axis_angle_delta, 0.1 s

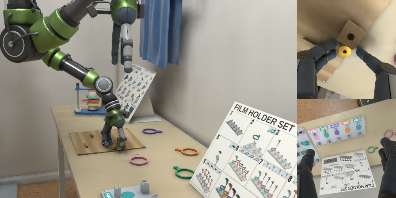R 301 -471 401, 0 1 -100, 14 99 1, 126, tips 0 -75 146, 12 74 147, -12 74 147. L 400 -12 18, -2 5 -100, 46 -89 -6, 39, tips 0 28 146, 12 -28 147, -12 -27 146. Base. Camera 87 -1195 481, 35 91 -22, 93 -35 3

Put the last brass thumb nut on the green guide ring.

right position: 0.1 0.0 0.0; rotation: -0.30 0.95 0.01 0.1; thumb: 0.0 0.0 0.0; index: 0.0 0.0 0.0; middle: 0.0 0.0 0.0
left position: 0.0 0.0 0.0; gripper: 2.1; thumb: 0.0 -1.1 0.0; index: 0.0 1.2 0.0; middle: 0.0 1.2 0.0
base: 0.0 0.0 0.0
